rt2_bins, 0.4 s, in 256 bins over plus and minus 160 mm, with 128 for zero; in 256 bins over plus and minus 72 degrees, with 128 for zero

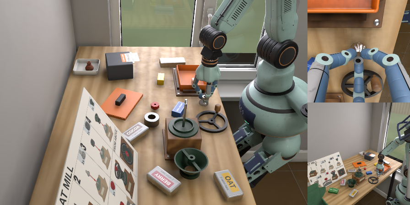R 274 60 34, 0 0 -100, -76 65 0, 12, tips 0 -14 147, 11 6 146, -13 8 147. Base. Camera 725 1061 792, -19 -78 -59, -98 22 3

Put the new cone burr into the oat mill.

0 129 129 167 128 128 128 255 128 128 128 128 128 128 128 128 128 128 128 128
